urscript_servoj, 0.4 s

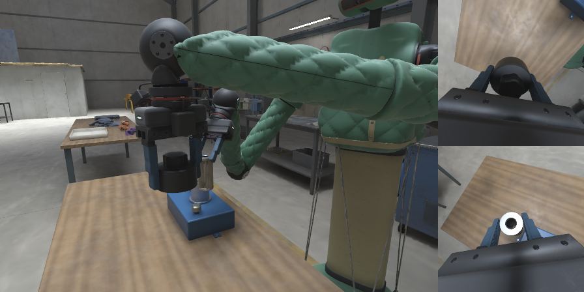R joints 18 28 -7 130 -151 96 15, 714 -287 280, 67 14 -73, 20 -98 0, 45. L joints 80 3 -68 57 -111 101 130, 960 -125 327, 0 0 -100, -98 18 0, 71. Torso joints 755. Camera 1231 201 476, -75 -63 -23, -64 77 -2
servoj([0.3119, 0.4857, -0.1162, 2.2712, -2.6320, 1.6735, 0.2613]) # right
rq_move(150) # right
servoj([1.3980, 0.0466, -1.1922, 0.9940, -1.9314, 1.7698, 2.2616]) # left
rq_move(90) # left
set_torso([0.755])

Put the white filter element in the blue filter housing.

servoj([0.1790, 0.5591, 0.0591, 2.3612, -2.5504, 1.6817, 0.2613]) # right
rq_move(173) # right
servoj([1.3979, 0.0467, -1.1921, 0.9927, -1.9314, 1.7694, 2.2604]) # left
rq_move(113) # left
